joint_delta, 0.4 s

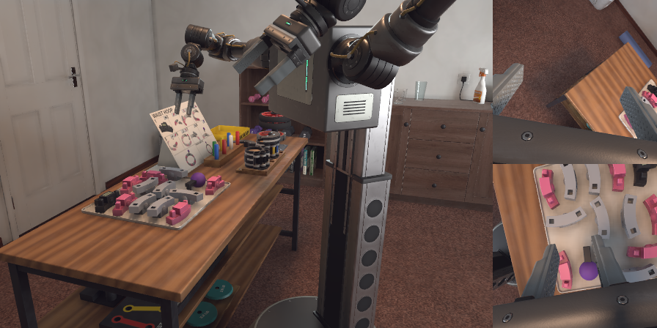R joints 86 83 -70 140 -74 8 -78, 381 -367 325, 29 33 -90, 75 -66 -1, 38. L joints 18 135 -6 144 -26 0 -22, 419 376 522, 73 -16 -66, -3 -98 21, 110. Torso joints 780. Base. Camera 698 1062 597, -35 -88 -31, -93 37 0

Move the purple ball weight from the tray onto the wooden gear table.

R362509419491590325470500 B500500500
